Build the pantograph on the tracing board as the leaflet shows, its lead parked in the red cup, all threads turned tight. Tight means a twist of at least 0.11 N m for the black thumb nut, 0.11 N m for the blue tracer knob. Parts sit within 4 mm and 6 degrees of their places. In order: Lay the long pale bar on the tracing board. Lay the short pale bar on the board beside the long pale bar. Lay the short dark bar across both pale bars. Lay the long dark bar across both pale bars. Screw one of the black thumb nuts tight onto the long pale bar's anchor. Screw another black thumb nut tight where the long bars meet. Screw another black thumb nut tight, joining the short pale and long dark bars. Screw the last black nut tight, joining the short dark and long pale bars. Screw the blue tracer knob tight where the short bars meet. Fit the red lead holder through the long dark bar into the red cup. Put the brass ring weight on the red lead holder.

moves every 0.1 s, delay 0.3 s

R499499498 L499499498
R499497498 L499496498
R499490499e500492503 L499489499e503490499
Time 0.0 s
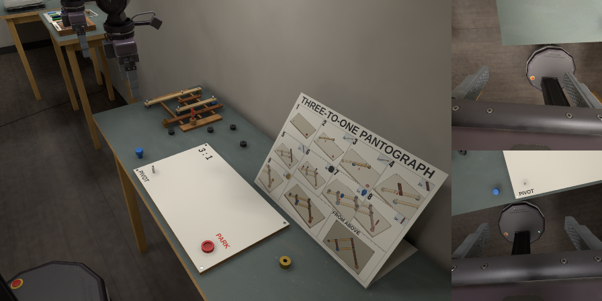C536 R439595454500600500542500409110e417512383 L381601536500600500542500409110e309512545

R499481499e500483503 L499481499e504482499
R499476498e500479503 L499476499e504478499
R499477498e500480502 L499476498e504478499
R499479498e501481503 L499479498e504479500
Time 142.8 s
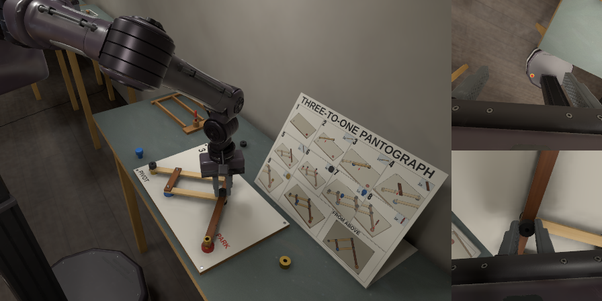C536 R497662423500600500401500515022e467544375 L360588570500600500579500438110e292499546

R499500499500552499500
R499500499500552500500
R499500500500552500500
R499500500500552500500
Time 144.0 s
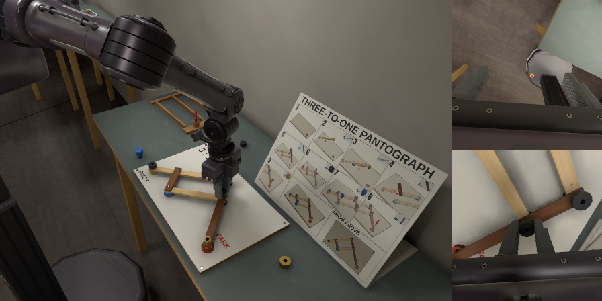C536 R497662424500600500581500559022e468544375 L360588570500600500579500438110e292499546

R499500499500552500500
R499500499500552500500
R498500499500552500500
R498500499500552500500
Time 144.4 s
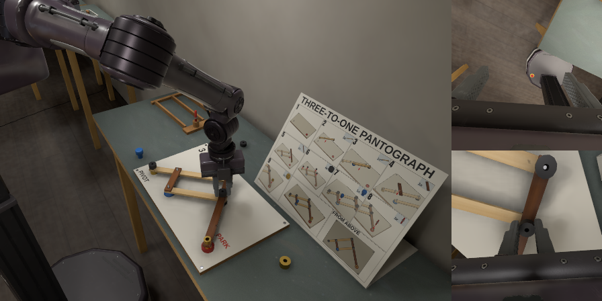C536 R498662424500600500600500494022e467544375 L360588570500600500579500438110e292499546

R498500499500552500500
R499500500500552500500
R499500500500552500500
R499500500500551500500
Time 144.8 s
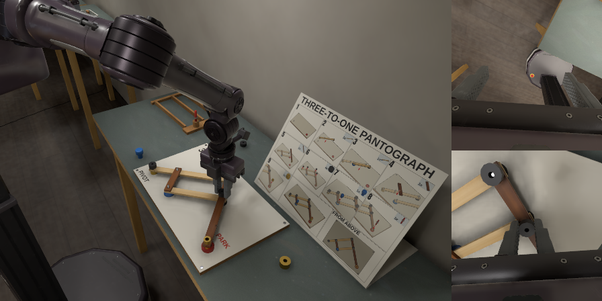C536 R498662424500600500566500425022e467544375 L360588570500600500579500438110e292499546

R498500500500548500510
R498500500500530500500
R499500500500511500500
R499500500
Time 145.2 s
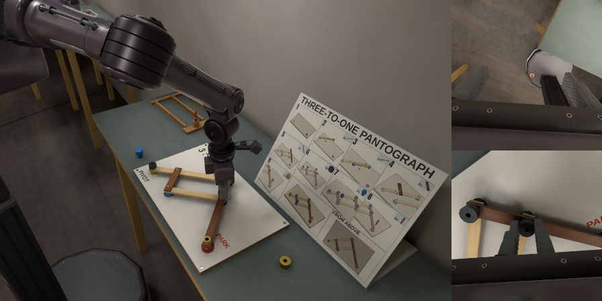C536 R498662423500600500486500401022e468544376 L360587570500600500579500438110e292499546

R499499500500496499500
R499499500500477499500
R499499499500458500500
R498499499500449501500
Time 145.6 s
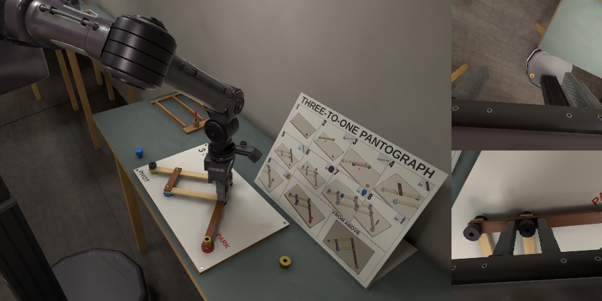C536 R498662424500600500477500403032e468544376 L361588570500600500579500438110e292499546

R498498500500448500500
R499498500500448500500
R499499500500448500500
R499499500500447500500
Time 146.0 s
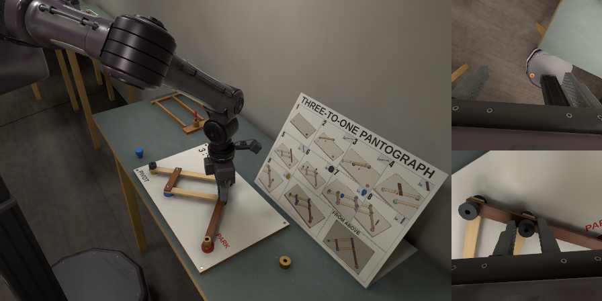C536 R497662423500600500547500412032e468544375 L360587570500600500579500438110e292499546

R499499500500447500500
R499499500500448500500
R499499500500448500500
R499499499500448500500
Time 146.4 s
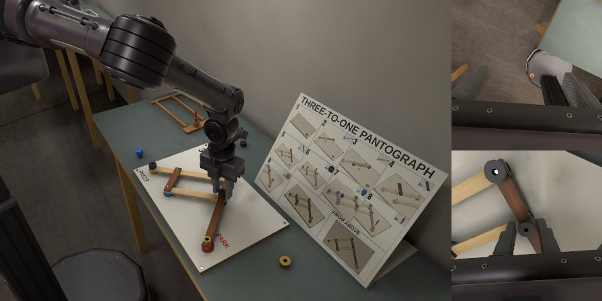C536 R498662423500600500593500463032e468543376 L360588570500600500579500438110e292499546

R499499499500448500500
R499499500500448500500
R498499500500447500500
R499499500500447500500
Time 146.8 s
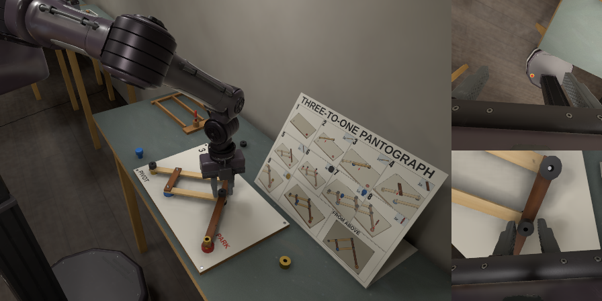C536 R498662424500600500592501540032e468543376 L361588570500600500579500438110e292499546

R499498499500448500500
R499499499500448500500
R499499500500447500500
R499499500500447500500
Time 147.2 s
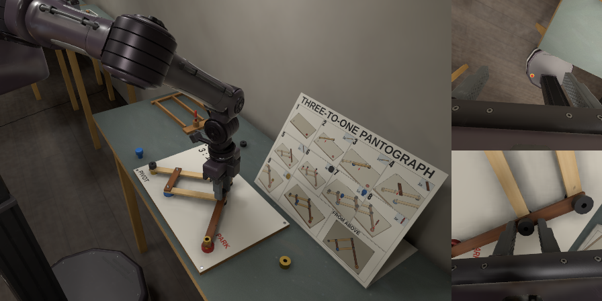C536 R498662424500600499536501593032e468543376 L360588570500600500579500438110e292499546

R498499500500448500500
R499499500501448500500
R499498500501448500500
R499498499500448500500
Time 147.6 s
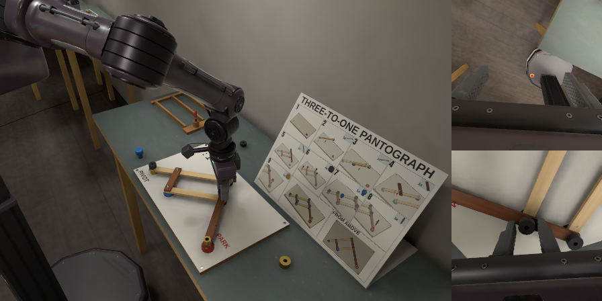C536 R498662423500600499458501591032e468543376 L361588570500600500579500438110e292499546

R498499500500451500500
R498499500500469500500
R499499500500489500500
hold
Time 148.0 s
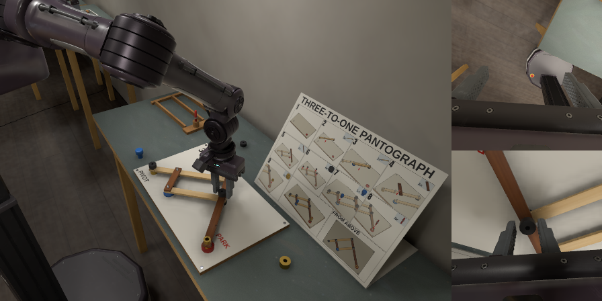C536 R498661423500600499406500535032e468543375 L360587570500600500579500438110e292499546

R499500500500500500487
hold
R498499499
hold
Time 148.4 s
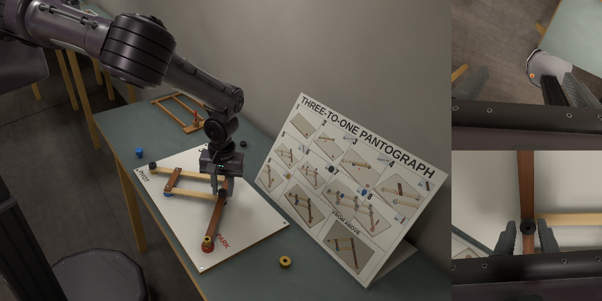C536 R498662424500600500401500517032e468543376 L361588570500600500579500438110e292499546

hold
hold
R499499500500504500500
R499499500500522500495
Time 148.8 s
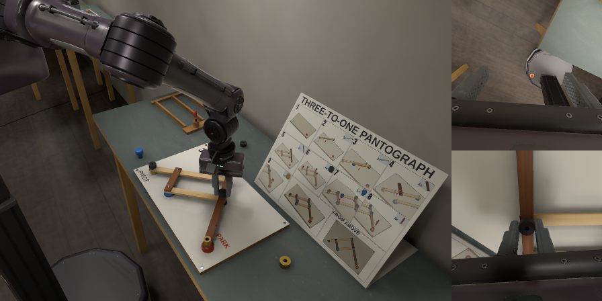C536 R498662423500600500401500517022e468543375 L360588570500600500579500438110e292499546

R499499500500542500500
R499499500500551499500
R499499500500552499500
R499499500500552500500
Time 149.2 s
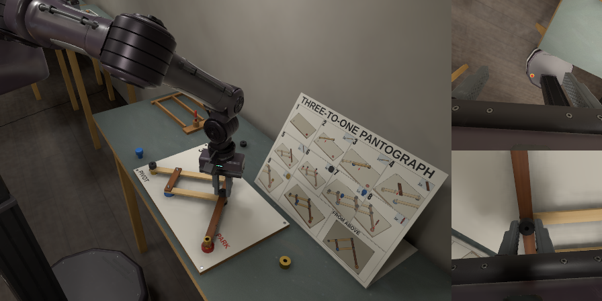C536 R498662423500600499412500548022e468543376 L361588570500600500579500438110e292499546

R498499500500552500500
R498499500500553499500
R499499499500553499500
R499499499500552500500
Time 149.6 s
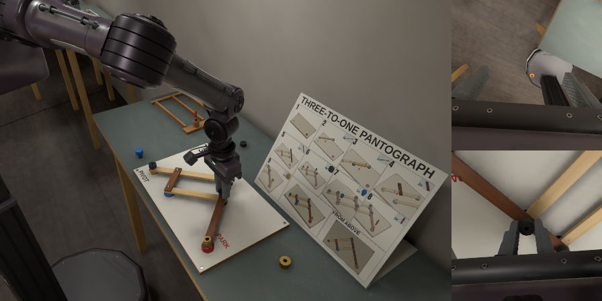C536 R498662424500600499463500593022e468543376 L361588570500600500579500438110e292499546

R499499500500552500500
R499499500500552499500
R499499500500552499500
R499499500500553500500
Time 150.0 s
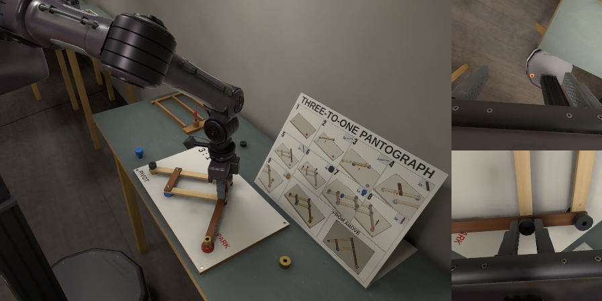C536 R498662423500600500550501587022e468543376 L360588570500600500579500438110e292499546

R499500500500553500500
R499500500500552500500
R498499499500552500500
R499499499500553500500
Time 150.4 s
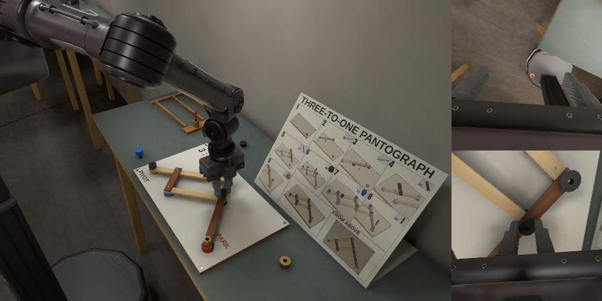C536 R498662424500600500594500535022e468543376 L360588570500600500579500438110e292499546

R499500500500553500500
R499500500500552500500
R498499500500552500500
R498500500500552500500
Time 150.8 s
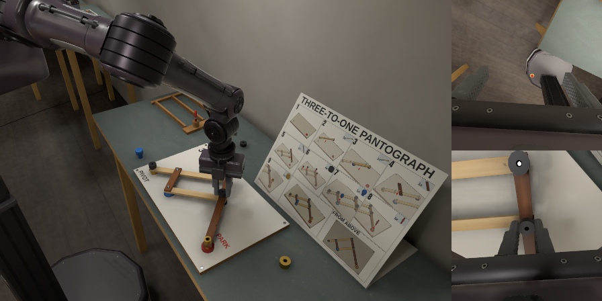C536 R498662423500600500591500458022e468543376 L361588570500600500579500438110e292499546

R499500500500552500500
R499500500500553500500
R499500500500549500500
R499500500500530500500
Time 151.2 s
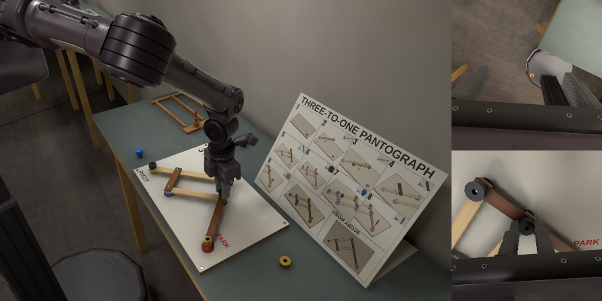C536 R497662424500600500524500403022e468543376 L360588570500600500579500438110e292499546

R499500500500511500500
hold
hold
R499500499500499500510
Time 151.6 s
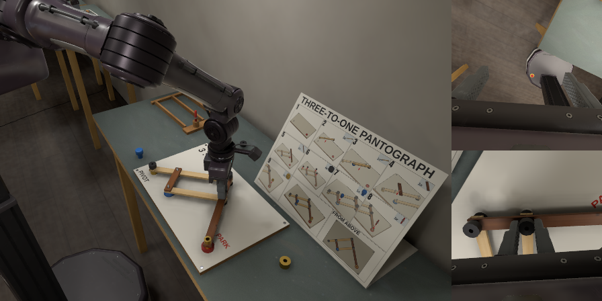C536 R497662424500600500478500403022e468543376 L360588570500600500579500438110e292499546

hold
hold
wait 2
R499499500
R499498500500497500500
